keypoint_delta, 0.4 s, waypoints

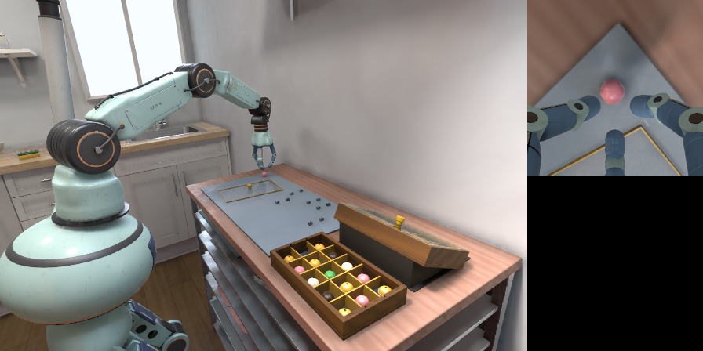R -27 364 1211, 0 100 -2, 72 -1 -69, 30, tips 0 -23 147, 20 12 147, -20 11 147. Base. Camera 425, -2 32 95, 100 8 0

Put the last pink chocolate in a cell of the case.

R499508504504500499498500505t500500500i500499500m500499500 B500500500
